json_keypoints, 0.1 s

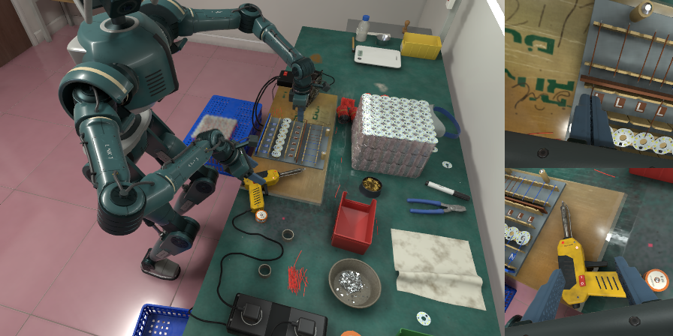R 438 -138 102, 55 31 -78, 48 -87 -1, 62. L 541 227 45, 8 0 -100, -7 -100 -1, 1. Base. Camera 550 -822 868, -12 67 -73, 98 19 1
{"right": {"points": [372.2, -175.2, 194.6, 418.2, -101.9, 101.8, 458.2, -174.0, 101.2]}, "left": {"points": [531.8, 227.1, 164.4, 540.1, 217.0, 44.6, 541.5, 237.4, 44.8]}, "base": [0.0, 0.0, 0.000]}

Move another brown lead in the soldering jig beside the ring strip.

{"right": {"points": [372.2, -175.2, 194.3, 418.4, -102.0, 101.6, 458.3, -174.2, 101.1]}, "left": {"points": [526.4, 229.2, 161.2, 534.2, 216.3, 41.6, 535.9, 240.1, 41.5]}}
